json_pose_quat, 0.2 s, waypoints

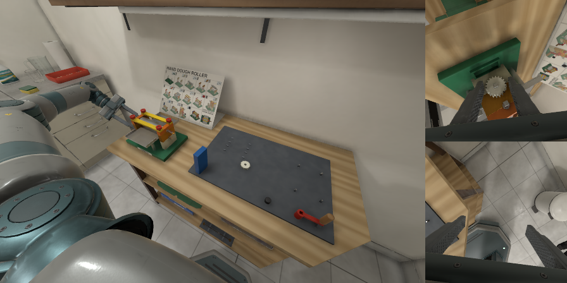R 405 -444 185, 0 0 -100, -69 -72 0, 128. L 470 688 79, 26 -71 -65, 93 0 37, 52. Base. Head 29 44. Camera 125 41 546, 63 35 -70, 49 -87 0
{"right": {"position": [0.405, -0.444, 0.185], "rotation": [0.000, -0.928, 0.373, 0.001], "gripper": 0.128}, "left": {"position": [0.470, 0.688, 0.079], "rotation": [0.390, 0.692, 0.590, -0.144], "gripper": 0.052}, "base": [0.000, 0.000, 0.000], "head": [0.507, 0.769]}

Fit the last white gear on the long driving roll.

{"right": {"rotation": [0.001, -0.928, 0.372, 0.003]}, "left": {"position": [0.467, 0.697, 0.125], "rotation": [0.390, 0.693, 0.589, -0.144]}, "base": [0.000, 0.000, 0.001], "head": [0.505, 0.769]}
